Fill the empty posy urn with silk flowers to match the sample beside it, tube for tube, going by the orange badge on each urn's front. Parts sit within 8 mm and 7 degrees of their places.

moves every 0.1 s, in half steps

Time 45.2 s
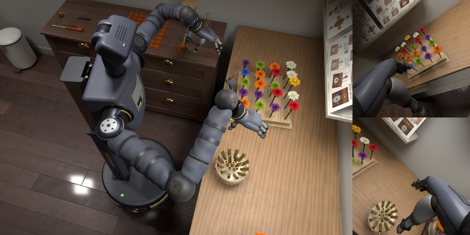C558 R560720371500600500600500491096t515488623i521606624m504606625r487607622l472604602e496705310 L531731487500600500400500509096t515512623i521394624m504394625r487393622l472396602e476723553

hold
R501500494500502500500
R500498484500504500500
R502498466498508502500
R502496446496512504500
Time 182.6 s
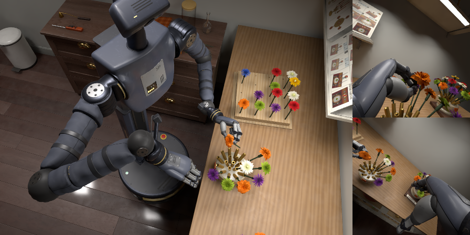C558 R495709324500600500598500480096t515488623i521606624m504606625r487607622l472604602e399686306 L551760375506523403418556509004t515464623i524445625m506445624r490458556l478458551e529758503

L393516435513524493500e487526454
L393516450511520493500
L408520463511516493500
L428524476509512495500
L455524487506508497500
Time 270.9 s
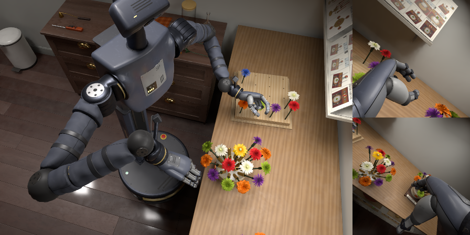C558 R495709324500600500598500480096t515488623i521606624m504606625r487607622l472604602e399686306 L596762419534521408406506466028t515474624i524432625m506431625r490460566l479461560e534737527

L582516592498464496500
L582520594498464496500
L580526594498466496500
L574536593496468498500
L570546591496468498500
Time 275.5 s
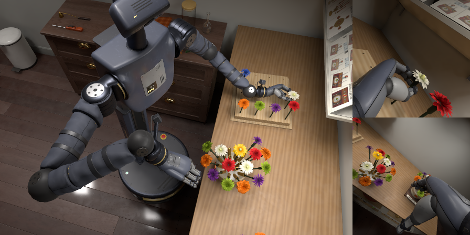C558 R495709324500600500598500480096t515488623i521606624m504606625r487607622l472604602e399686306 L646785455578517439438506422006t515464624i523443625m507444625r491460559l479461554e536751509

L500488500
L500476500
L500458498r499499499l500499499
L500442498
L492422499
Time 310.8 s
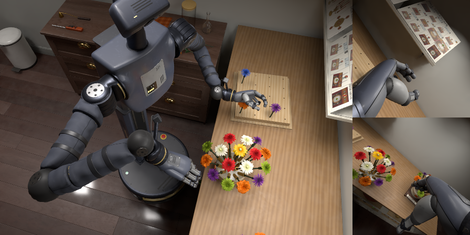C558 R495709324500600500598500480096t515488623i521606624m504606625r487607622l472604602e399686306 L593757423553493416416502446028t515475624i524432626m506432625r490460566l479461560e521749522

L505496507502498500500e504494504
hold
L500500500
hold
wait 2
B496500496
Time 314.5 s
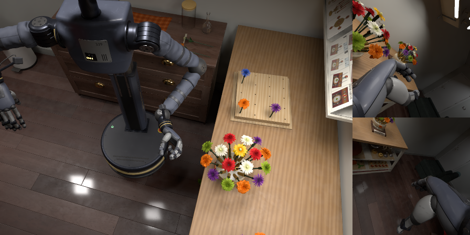C558 R343709384500600500540500408096t515488623i521606624m504606625r487607622l472604602e273686452 L482757361463494407407503537028t515475624i524432626m506432625r490460566l479461560e520748477

R504500498 L504500502
hold
L502500500
hold
R498500500
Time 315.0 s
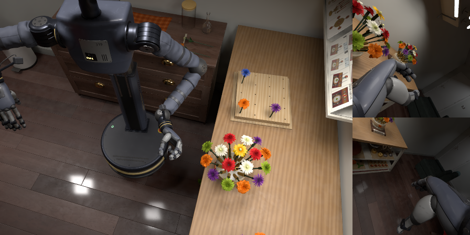C558 R344709384499600500540500408096t515488623i521606624m504606625r487607622l472604602e273686452 L482757361463494407407503537028t515475624i524432626m506432625r490460566l479461560e520748477

hold
hold
hold
R500502500 L500502500
R500506500e500508500 L500506500e500506500
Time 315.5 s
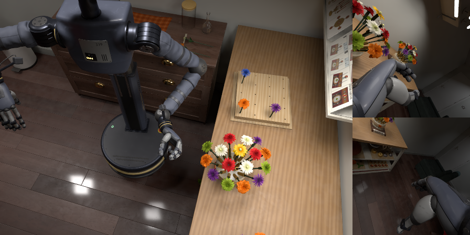C558 R344709384499600500540500408096t515488623i521606624m504606625r487607622l472604602e273686452 L482757361463494407407503537028t515475624i524432626m506432625r490460566l479461560e520748477

R500514500e500516500 L500514500e500516500
R500522500e500524500 L500522500e500524500
R500530500e500530500 L500530500e500530500
R500538500e500536500 L500538500e500536500
R500544500e500542502 L500544500e500542500
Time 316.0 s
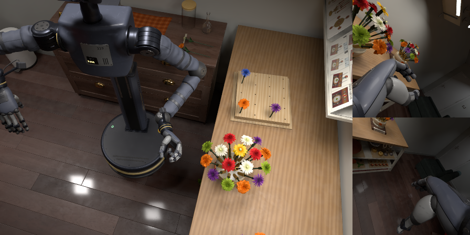C558 R344715384499600500540500408096t515488623i521606624m504606625r487607622l472604602e273693452 L482763361463494407407503537028t515475624i524432626m506432625r490460566l479461560e520755477

R500550500e500544502 L500550500e498546500
R500550500e500546502 L500550500e498546502
R500546500e500544502 L500546500e498544502
R500542500e500542500 L500542500e500542500
R500542502e500542500 L500542502e500542500
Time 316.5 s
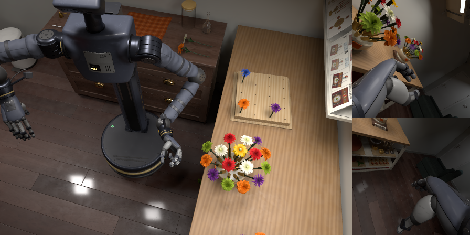C558 R344727384499600500540500408096t515488623i521606624m504606625r487607622l472604602e273705452 L482775361463494407407504537028t515475624i524432626m506432625r490460566l479461560e519767477

R500542502e500542500 L500542502e500542500
R500542500e500542500 L500542500e500542500
R500540500e500542498 L500540500e500542500
R500542500e500542500 L500542500e500542500
R500540500e500542500 L500540500e500542500
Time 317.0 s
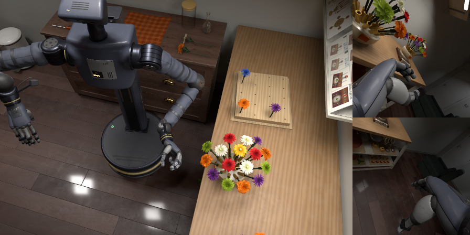C558 R344740384499600500540500408096t515488623i521606624m504606625r487607622l472604602e273716453 L482788361463494407407503537028t515475624i524432626m506432625r490460566l479461560e520778478

R500542500e500542500 L500542500e500542500
R500542500e500542500 L500542500e500542500
R500540500e500542500 L500540500e500542500
R500542500e500542500 L500542500e500542500
R500542500e500542500 L500542500e500542500
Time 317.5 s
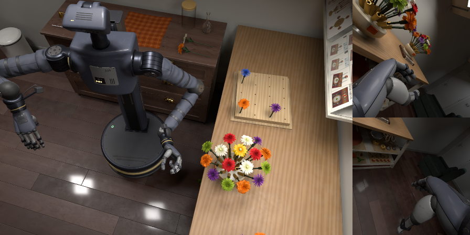C558 R344751384499600500540500408096t515488623i521606624m504606625r487607622l472604602e273728452 L482799361463494407407503537028t515475624i524432626m506432625r490460566l479461560e519789478

R500540500e500542500 L500540500e502540500
R500542500e500542500 L500542500e500540500
R502542500e500540500 L500542500e500540500
R500538500e500538500 L500540500e500540500
R500536500e500538500 L500536500e502540500
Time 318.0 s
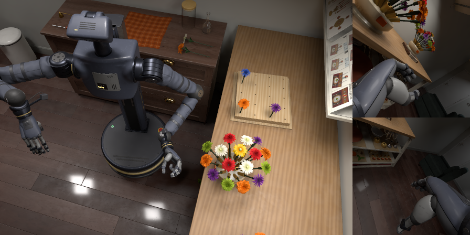C558 R344761384499600500540500408096t515488623i521606624m504606625r487607622l472604602e273738452 L482809361463494407407503537028t515475624i524432626m506432625r490460566l479461560e519800477

R500540500e500542500 L500538500e502540500
R500542500e500542500 L500540500e500540500
R500540500e500540500 L500542500e500540500
R500538500e500540500 L500540500e500540500
R500540502e500540500 L500540500e500540500
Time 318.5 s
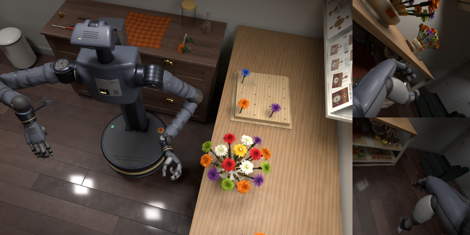C558 R344773384499600500540500408096t515488623i521606624m504606625r487607622l472604602e273749452 L482821361463494407407503537028t515475624i524432626m506432625r490460566l479461560e520811477

R500540500e500540500 L500538500e500540500
R500540500e500540500 L500540500e500540500
R500540500e500540500 L500540500e500540500
R500540500e500540500 L500540502e500540500
R500538500e500540498 L500538502e502540500
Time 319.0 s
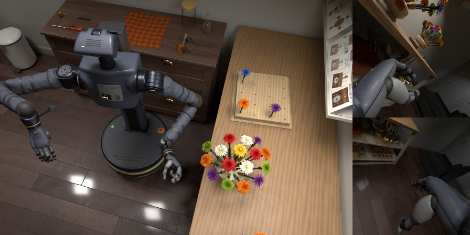C558 R344784384499600500540500408096t515488623i521606624m504606625r487607622l472604602e273760452 L482832361463494407407503537028t515475624i524432626m506432625r490460566l479461560e520822477

R500532500e500540496 L500532500e504540500
R502526500e500534496 L500526498e504534500
R500518500e500522498 L500518500e502522500
R500508500e500510500 L500510500e500510500
hold
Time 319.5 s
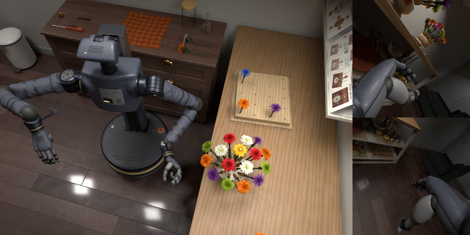C558 R344790384500600500540500408096t515488623i521606624m504606625r487607622l472604602e273767452 L482838361463494407407503537028t515475624i524432626m506432625r490460566l479461560e520829477

hold
hold
hold
R500506502 L500504500
R500512502e500510502 L502510500e500510500
R500520500e500520500 L500518500e502520500
